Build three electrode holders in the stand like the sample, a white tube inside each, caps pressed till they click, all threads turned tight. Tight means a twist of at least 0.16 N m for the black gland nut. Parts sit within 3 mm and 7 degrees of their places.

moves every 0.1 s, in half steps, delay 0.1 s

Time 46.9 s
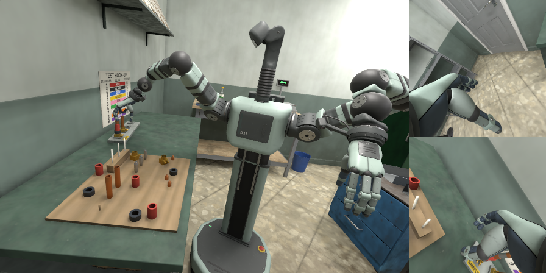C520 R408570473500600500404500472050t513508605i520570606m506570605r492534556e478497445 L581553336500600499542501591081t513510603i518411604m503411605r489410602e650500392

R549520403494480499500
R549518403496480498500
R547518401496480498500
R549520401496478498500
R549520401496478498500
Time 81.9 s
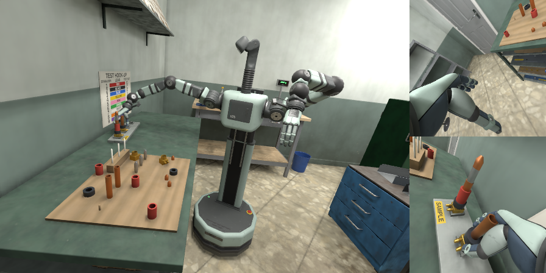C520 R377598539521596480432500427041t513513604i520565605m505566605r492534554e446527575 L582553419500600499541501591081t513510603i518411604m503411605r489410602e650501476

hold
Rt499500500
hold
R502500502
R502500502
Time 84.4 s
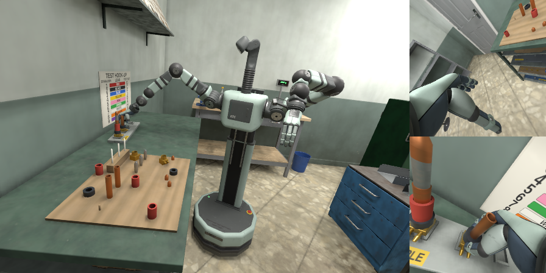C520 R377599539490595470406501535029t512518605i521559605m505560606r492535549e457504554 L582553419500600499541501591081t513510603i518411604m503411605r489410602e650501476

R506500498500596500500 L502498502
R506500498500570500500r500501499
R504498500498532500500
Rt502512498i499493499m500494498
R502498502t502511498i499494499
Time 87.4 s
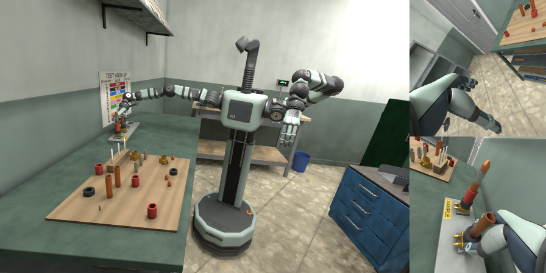C520 R377599538526595483443501418032t512516605i520560606m505560606r492533555e445538579 L582553419500600499541501591081t513510603i518411604m503411605r489410602e650501476

R506498500500532500500t501515497i499495498m499495498r500500497
R506498502498536500500t502516496i499494498
R504498504498538500500t503516496i499493498m500492497
R502498502500538500500t503511498i499494499m500494498r500500498
R504498500500552500500t503510498r500500498
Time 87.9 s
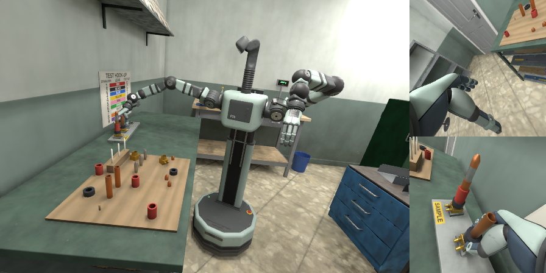C520 R377599538520595475422501438029t512518604i520560605m505560605r492534552e447523575 L582553419500600499541501591081t513510603i518411604m503411605r489410602e650501476

R506498502498576500500r500500498
R506500504498592500500t502513498r500500498
R506500502500596500500t502514497r500500498
R508500501500598498500t502513498r500501498
R508500499500598498500t502514498m500494499
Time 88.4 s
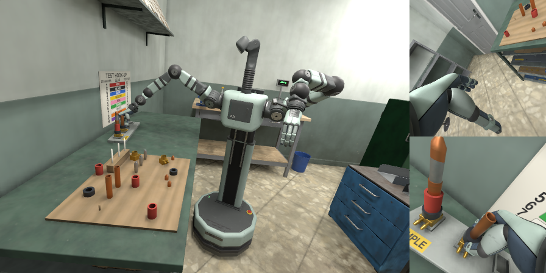C520 R377599539497594467401501512030t513517604i520559605m505560605r492534549e455506561 L582553419500600499541501591081t513510603i518411604m503411605r489410602e650500476

R506500500500598498500t502515497i499493499m500493498r500501499
R506500498500598498500t502516496r500501499
R506500498500574500500
R504500498500538500500r500501499
hold
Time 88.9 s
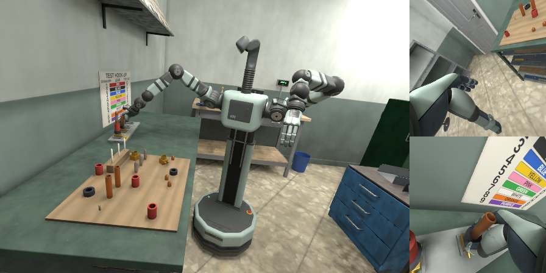C520 R378599539477594477431501572029t512518604i520559606m505560605r492535547e457507546 L582554418500600499541501591081t513510603i518411604m503411605r489410602e650500476

Rt502510498i499494499m500494499
Rt502512497m500493498
Rt503514497i499493498
Rt503516497i499492498m499492498
hold
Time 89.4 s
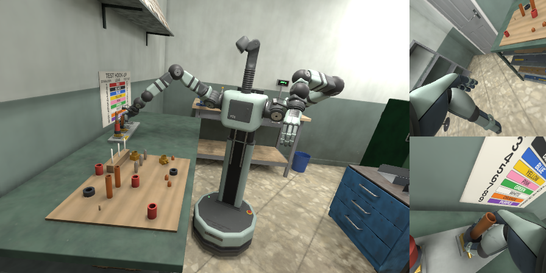C520 R378599539477595477431501573029t513518604i520559605m505560605r492536547e457507545 L582553419500600499541501591081t513510603i518411604m503411605r489410602e650500476

R502500500
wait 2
R502500498500498500500t502511498i499495499m500495499
R504498498500494500500t500503500i500498500m500498500
R502498500500482502500t500499500i500501500m500501500
R502498500500466500500
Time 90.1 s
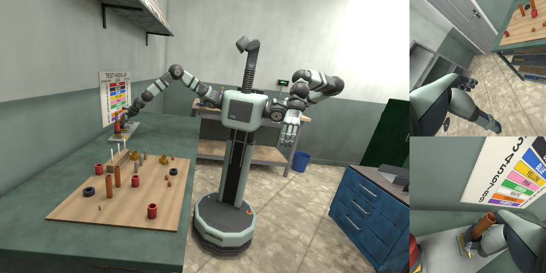C520 R378599538478595476427501568031t512517605i520561606m504561606r492536547e457507546 L582553419500600499541501591081t513510603i518411604m503411605r489410602e650500476

R500498502500438500500t500499500
R498498502500414500500t500499500i500501500m500501500
R498498504500402502500t500497500i500502500m500503500
R498496502500398502500t500496500i500505500m500504500r500499503
R496496500500398502500i500504500m501503500r500498505
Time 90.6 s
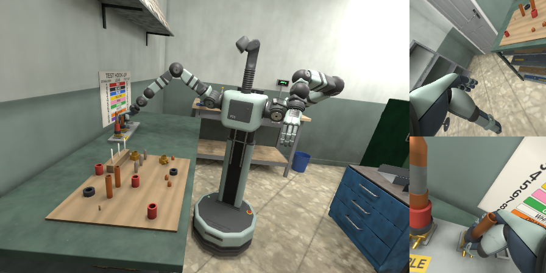C520 R378599538500595468400501501037t513514605i520564606m504565606r492536548e454506563 L582553419499600499541501591081t513510603i518411604m503411605r489410602e650500476

R496498498500400500500i500502500r500498505
R498500500500406500500m501500500r500499505
R500500500502414500500
R502498504500436502500r500500503
R503496508500468502500
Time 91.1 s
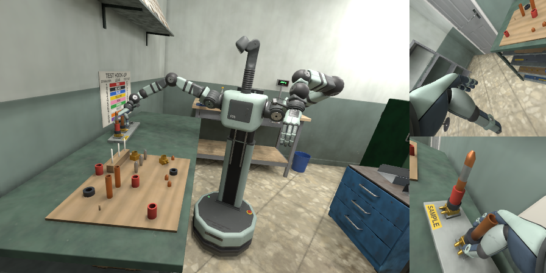C520 R377599537522595477426501432041t513513605i520566606m505566606r492534554e446528576 L582553419500600499541501591081t513510603i518411604m503411605r489410602e650501476

hold
hold
hold
R502498500
R502498500500498500500t500502500i500497500m500497500
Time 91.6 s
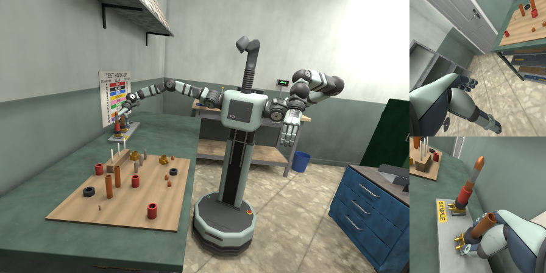C520 R377599538523595479432500427041t513512605i520566606m505566606r492534556e446530577 L582553419500600499541501591081t513510603i518411604m503411605r489410602e650501476

R502498500500486498500t500506500i500494500m500494500
R502496500498474498500e495552512
R500498504500472500500t500505500i500494500m500494500
R500496502500480500500t500500499i500494500m500499500
R502496502500492500500t500503499i500497499m500498499
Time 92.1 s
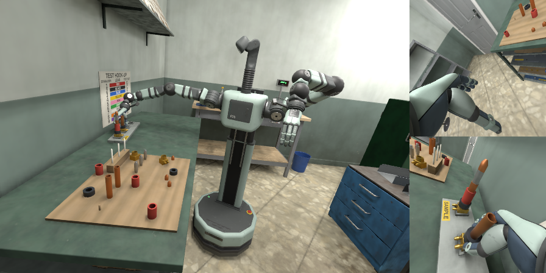C520 R377599538527595483445501416032t513516605i520560606m505561606r492534556e444539578 L582553419500600499541501591081t513510603i518411604m503411605r489410602e650500476

R504496502498506500500t500509498i499495498m500496498r500500499
R506496500498520500500t501516497i499494498m500494498r500500497
R506496500500530500500t501517497i499493499m500494498e506444498
R506496502500536500500t502516497i499493499
R504496502498538500500t503515497r500500498
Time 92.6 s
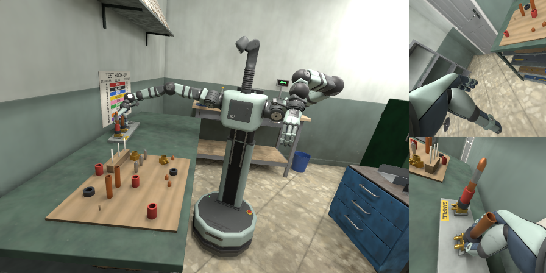C520 R377599538525594479434501425029t511517604i520559606m506560605r492534553e446530578 L582553419500600499541501591081t513510603i518411604m503411605r489410602e650501476

R504498502498536500500m499493498r500500498
R504498500500546500500r500500498
R504500500500570500500
R506500502500590500500i499492498r500500498e531418441
R508500501500598500500
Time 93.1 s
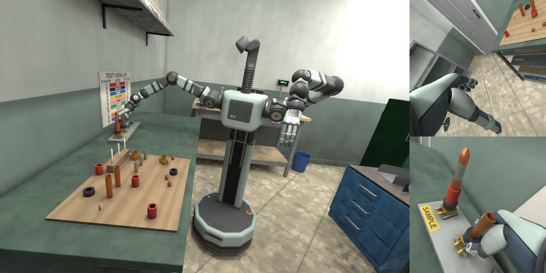C520 R377599538510594468404501473029t512517604i520559606m505559605r492534550e451512570 L582553419500600499541501591081t513510603i518411604m503411605r489410602e650500476

R508502499500600500500
R508502497500596500500t504515497r500501498
R508500497500598498500
R508500495500598498500
R508500495500584500500
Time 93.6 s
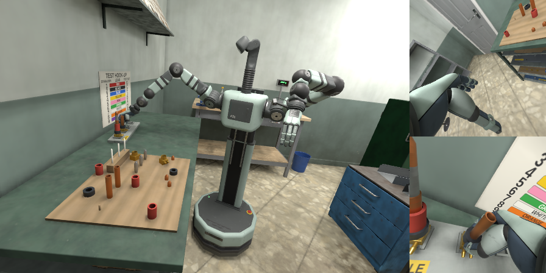C520 R377599539484594470414501551029t513517605i520559605m505559605r492535548e456505552 L582553419500600499541501591081t513510603i518411604m503411605r489410602e650500476

R506500496500544500500m500495498r500501499
hold
hold
hold
R504500498500498500500t502508498i499495499m500497499
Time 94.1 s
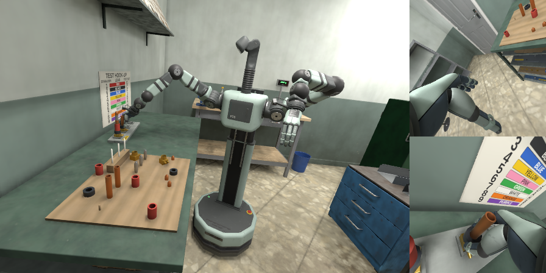C520 R378599539476594476431501573029t513517604i520559606m505559605r492536547e457507547 L582553419500600499541501591081t513510603i518411604m503411605r489410602e650500476

R504498498500494500500t500501500i500499500m500499500
R504496500500482500500t500499500i500501500m500501500
R502498500500468500500t500499500
R500498502500440500500t500499500
R500496502500412500500t500498500i500500499m500501500
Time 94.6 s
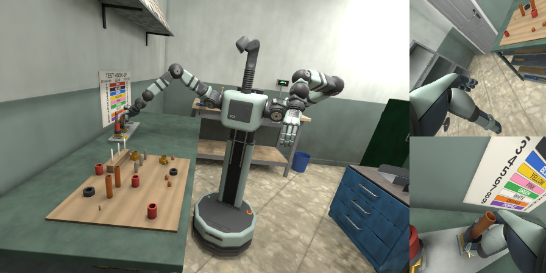C520 R378599538481594473419501559033t513517604i521562606m505562605r492536547e456505553 L582553419500600499541501591081t513510603i518411604m503411605r489410602e650500476

R498496502500400500500t500495500i500504500m500503500
R498498502502398502500t500496500m500504500
R498498500502398502500i500503500
R498498498500398502500m500501500r500499503
R498500498500404500500r500498505
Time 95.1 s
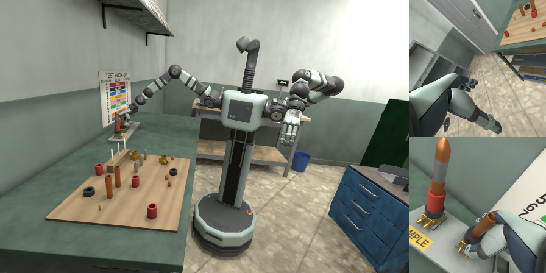C520 R377599538509595469403500475041t512512604i521566605m505566605r492535547e451513571 L582553419500600499541501591081t513510603i518411604m503411605r489410602e650500476

R500500500502408500500t500501500i499500500r500498505
R500498504500436502500m501500500r500499505
R501496508500472502500r500500504
hold
R506494500500500500500
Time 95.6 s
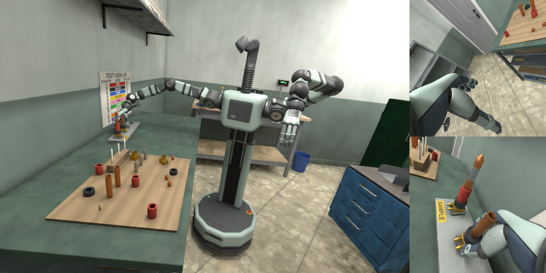C520 R377599538523595479432500427040t513513604i520566605m506566605r492533555e446529578 L582553419500600499541501591081t513510603i518411604m503411605r489410602e650501476

hold
hold
hold
hold
hold
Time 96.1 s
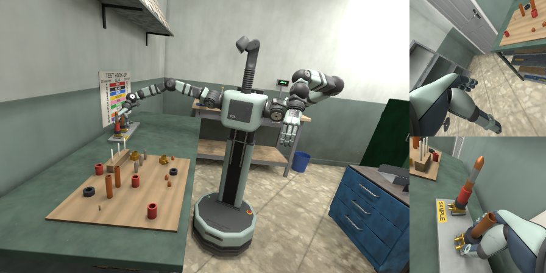C520 R377599538523595478431500427040t513513604i520566605m506566605r492534555e446529578 L582553419500600499541501591081t513510603i518411604m503411605r489410602e650500476

R504496502
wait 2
R502498500500498500500
R502498500500484500500t500504500i500496500m500496500
R502498500500472498500t500505500i500495500m500495500e493550513
R500498504500472498500t500505500i500495500m500495500
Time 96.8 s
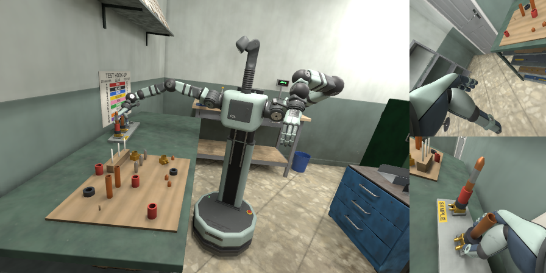C520 R377599538525595481437501422037t513515604i520564605m506564605r492534555e445535579 L582553419500600499541501591081t513510603i518411604m503411605r489410602e650501476

R502494504498478500500t500504500i500495500m500495500
R504496502500494500500t500500499i500499500m500499500
R504496500500508500500t500505499i500497499m500497499
R506496500500520500500t500511498i499495499m499495498r500500498
R506496502498530500500t501515497i499493498m499493497
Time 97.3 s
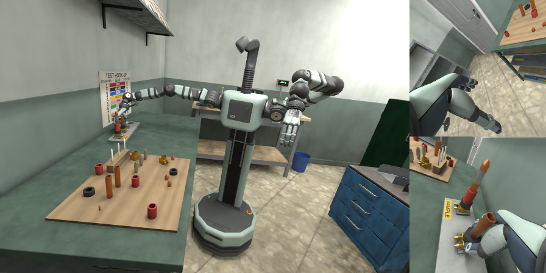C520 R377599538527595482443501418031t513517604i520560605m506561605r492534555e445536579 L582553419500600499541501591081t513510603i518411604m503411605r489410602e650501476

R504496502498536500500i499494499m500494498r500500497
R504498502498538500500t503514497i499493499m500493498
R504498502500538500500r500500498
R504498502500554500500r500500498
R504500502500580500500t502509498i499495499m500495499r500500498
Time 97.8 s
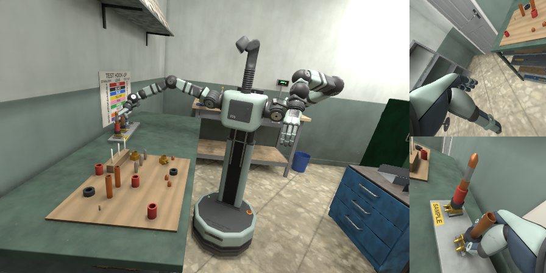C520 R377599538518594472415501447029t512518604i520559605m505560605r492534551e448519576 L582553419500600499541501591081t513510603i518411604m503411605r489410602e650501476

R506500504500594500500t502511498r500500498
R508500501500596500500t502513498i499495499m500495499r500501498
R508502501500594500500t502515497i499493498m500494498
R508500499500594500500r500501499
R506500500500596498500r500501499e511498413
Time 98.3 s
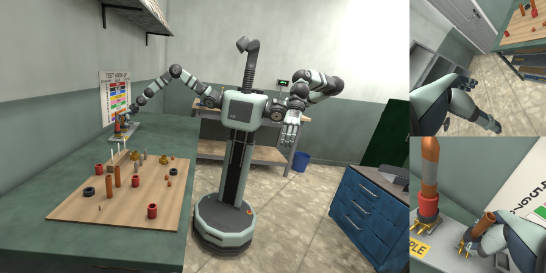C520 R377599539493594467402501521029t513518604i520560605m505560605r492535548e455505562 L582553419500600499541501591081t513510603i518411604m503411605r489410602e650500476

R506500498500596498500
R506500498500570500500r500501499
R504500500498534500500
R502500502498508500500
hold
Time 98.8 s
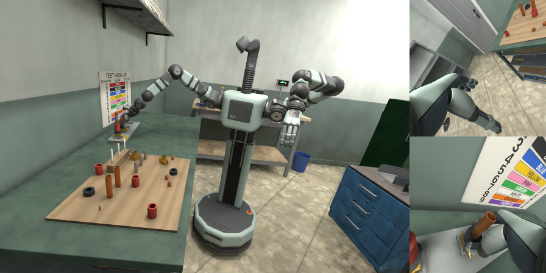C520 R378599538477594476430501572029t512519604i520560605m505561605r492536547e456507549 L582553418500600499541501591081t513510603i518411604m503411605r489410602e650500476

Rt502512498i499493499
R502498500500498500500t500506499i500497499m500497499
R502498500500496500500t499500500i500501500m500501500
R502498502500486500500
R502496502502472500500t500499500
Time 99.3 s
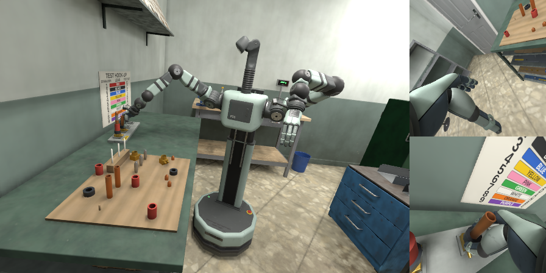C520 R378599538478594475427501568032t512517605i520562605m505562605r492536547e456507550 L582553419500600499541501591081t513510603i518411604m503411605r489410602e650501476

R500496502502446500500t500499500i500501500m500501500
R498496502500420500500t500498500i500502500m500502500
R498498504500406500500t500496500i500504500m500504500
R498498504500400502500t500497500i500502500m500503500
R496498502500400502500m500501500r500499502
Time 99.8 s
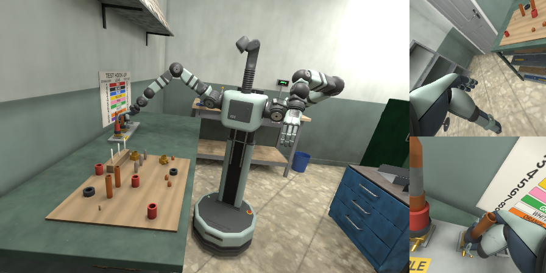C520 R378599538499595467400501506039t512514605i520565605m505566605r492536547e454506566 L582553419499600499541501591081t513510603i518411604m503411605r489410602e650501476

R496498498500400502500r500499504
R498498498502402502500i500501500r500498505
R500498498502406502500r500499505
R500496502500428500500r500499504
R501496508500462500500r500500503
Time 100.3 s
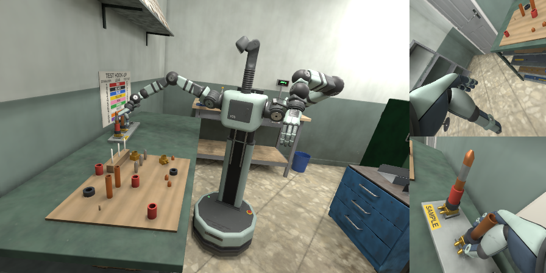C520 R377599538521595476425500434040t512513605i520566605m505566605r492534553e446527578 L582553419500600499541501591081t513510603i518411604m503411605r489410602e650501476

hold
hold
hold
hold
R502500498500486498500t500502500i500499500m500499500
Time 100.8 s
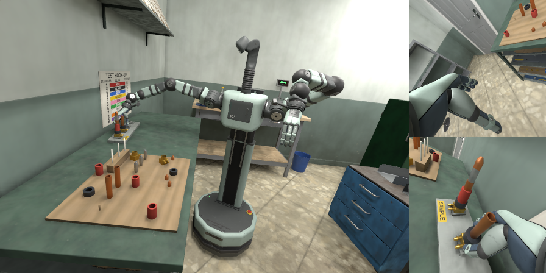C520 R377599538523595478432500427040t512513605i520566605m505566605r492534555e446529579 L582553419499600499541501591081t513510603i518411604m503411605r489410602e650501476

R502500498500472498500t500505500i500495500m500496500
R500498504500472500500m500495500
R500496504498478500500t500505500i500495500
R504494502498492500500t500499500i500495500m500496500e500508502
R504494500500508500500t500501500i500499500m501500500
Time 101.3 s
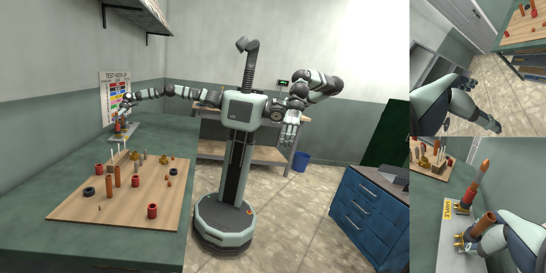C520 R377599539528594483447500415032t513517605i520561606m505561605r492534555e445539579 L582553419500600499541501591081t513510603i518411604m503411605r489410602e650501476

R506496498500522500500t500506499i499497499m500498499
R506498500500530500500t501513498i499496499m500496499r500500498
R506496502498536500500t501514497i499495499m500495499
R504496502498538500500t502510498i500497499m500496499r500500497
R502498502500538500500t503510498i500496499m500494498
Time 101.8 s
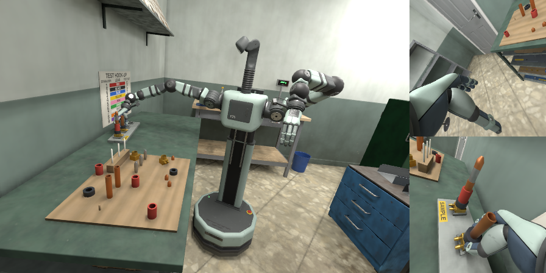C520 R377599538523594475426500433030t511518604i520560605m505561605r492534553e447526579 L582553419500600499541501591081t513510603i518411604m503411605r489410602e650501476

R502498502500536500500r500500498e510454477
R504498502500550500500t503511498i499495500r500500498
R506500502500580500500
R508500501500606500500r500500498
R508500501500618500500t502514497i499496499r500500498
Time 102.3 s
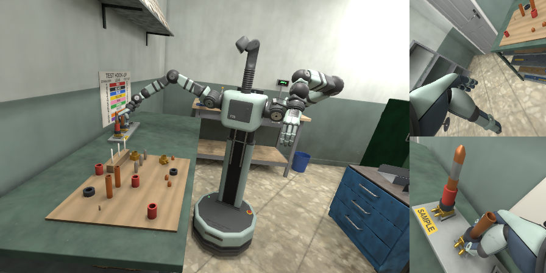C520 R377599538505594467401501487030t513517605i520559606m506560605r492534550e452509570 L582553419500600499541501591081t513510603i518411604m503411605r489410602e650500476

R508500499500620498500t502515497i499495499m499494499r500501498
R508500497500618498500t502516496i499494498r500501498
R508500497500602500500
R506500500500560500500m500493498r500501499
Rt503514497
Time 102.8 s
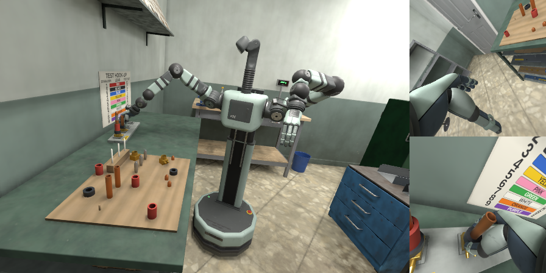C520 R378599538478594474426501567029t512519604i520560605m505561605r492535548e456507550 L582553418500600499541501591081t513510603i518411604m503411605r489410602e650500476

Rt503512498i499494499m500493498
R502500502500500500500t502510498i499495499m500494498
Rt502512497
Rt501514497i499494499
Rt501515497m500494499
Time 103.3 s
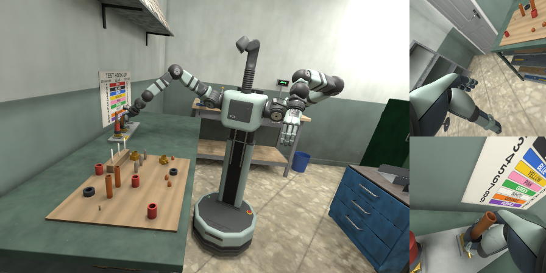C520 R378599538477594475429501570029t513518604i520560605m505560605r492536547e456507550 L582553419500600499541501591081t513510603i518411604m503411605r489410602e650500476

Rt501513498
R504498502500498500500t501505499i500498499m500497499
R504498502500496500500t500499500i500500499m500500499
R502498502500484500500i500501500
R502496502500470500500t500499500m500501500
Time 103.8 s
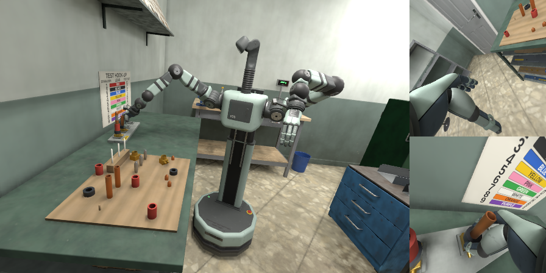C520 R378599538478594475425501566032t513517605i520561605m505562604r492536547e456507551 L582553419500600499541501591081t513510603i518411604m503411605r489410602e650500476

R500496502500446500500t500499499i500501500
R498496502500420500500t500498500i500502500m500502500e495492559
R498498502500406502500t500496500i500503500m500503500
R498498502500400502500t500497500m500503500
R496498500500402502500r500499502
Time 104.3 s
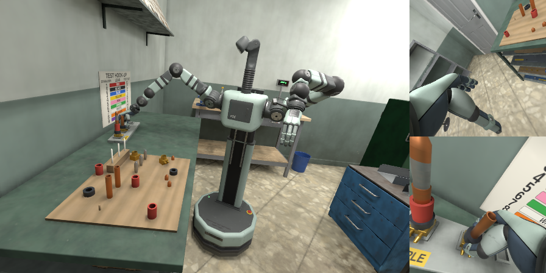C520 R378599538499594467400501503039t513514604i520565605m505565605r492536547e454506566 L582553419499600499541501591081t513510603i518411604m503411605r489410602e650500476

R496496500502400502500r500499504
R498496498502402502500r500498505
R500498498500408500500r500499505
R500498504500434500500r500499504
R501498508500468502500r500500503
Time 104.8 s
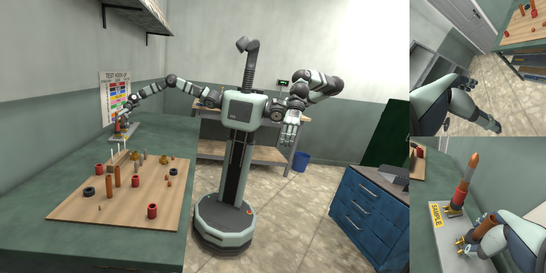C520 R377599538523595477429501430040t513513604i520565605m505566605r492534554e446528578 L582553419500600499541501591081t513510603i518411604m503411605r489410602e650501476

hold
hold
R504496500500500500500
hold
hold
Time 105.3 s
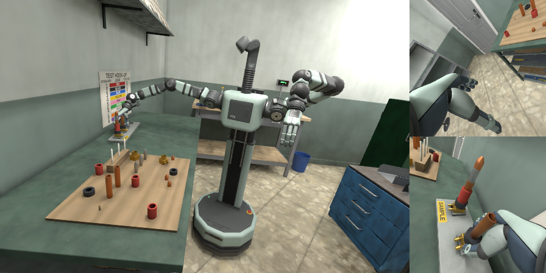C520 R377599538523595478432500427040t513513604i520565605m505566605r492534555e446529578 L582553419500600499541501591081t513510603i518411604m503411605r489410602e650501476

R502498500500486498500t500503500i500497500m500497500
R502496500500472498500t500505500i500495500m500496500
R500496502500472500500m500496500
R502496504500478500500t500501500i500495500m500496500
R504496502500492500500t500498500i500495500m500496500
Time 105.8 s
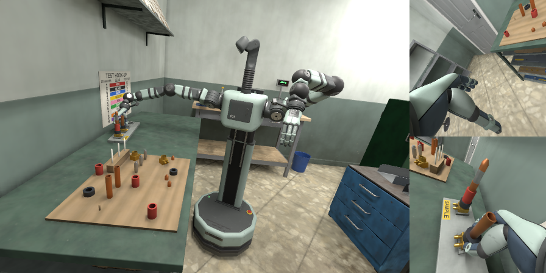C520 R377599538528595483447501415032t513516604i520561606m505561605r492534555e444540579 L582553419500600499541501591081t513510603i518411604m503411605r489410602e650501476

R504496502498506500500i500499500m500496500
R506498500498518500500t500509499i499495499m500497499r500500499
R506500500500526500500t501521495i499490497m500492497r500500498e506452498
R506500500500538500500t503530491i498486496m500488495r500500497
R504500502498550500500
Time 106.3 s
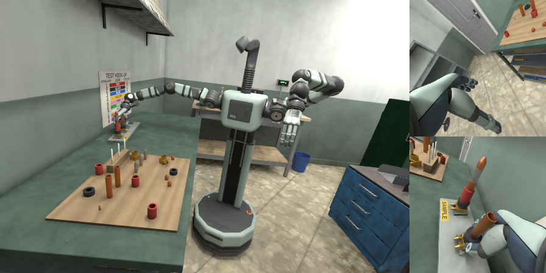C520 R377599538523594477429500430028t512518604i520558605m505559604r492534553e446530578 L582553419500600499541501591081t513510603i518411604m503411605r489410602e650500476

R504500504498558500500t504529490i498486496m499486495r500500498
R504502504500566500500r500500498
R504502504500570500500t504526492i499487497m500488496r500500498
R504502504500572500500t504529490i498486496m500487495r500500498
R504502504500570498500t503526492i498487497m500488496r500500498
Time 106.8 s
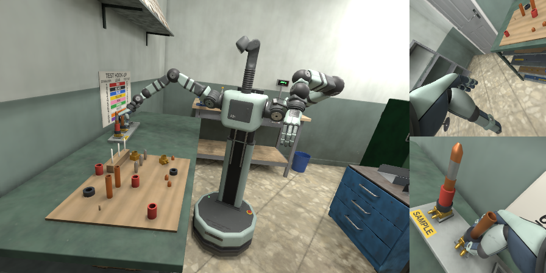C520 R377599538505594467401500484028t512518604i520558605m505559604r492534550e451511570 L582553419500600499541501591081t513510603i518411604m503411605r489410602e650500476

R506502502500570498500t504529490i498486496m499486495r500500498
R506502502500568500500r500501498
R506502502500568500500
R506502504500568498500
R506502504500568498500
